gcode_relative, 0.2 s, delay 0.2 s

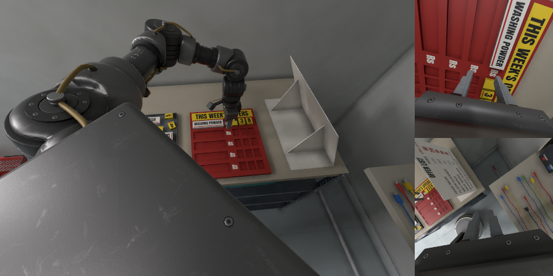R 624 -274 470, 23 19 -96, 47 -88 -6, 20. L 521 328 76, 1 0 -100, 64 76 1, 48. Base. Head 44 58. Camera 100 48 719, 38 37 -85, 70 -72 0

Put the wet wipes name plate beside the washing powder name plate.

T2 G91 G1 X-41.9 Y19.9 Z-0.6
